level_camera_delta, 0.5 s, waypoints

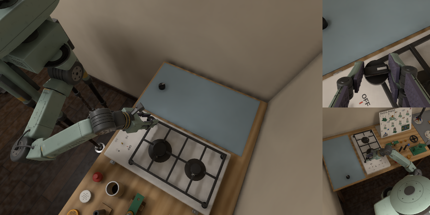R -65 712 307, 54 76 36, 56 -1 -83, 36. Base. Camera 835, -2 89 45, 100 2 0

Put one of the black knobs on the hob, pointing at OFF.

R425521510501468501492 B500500500
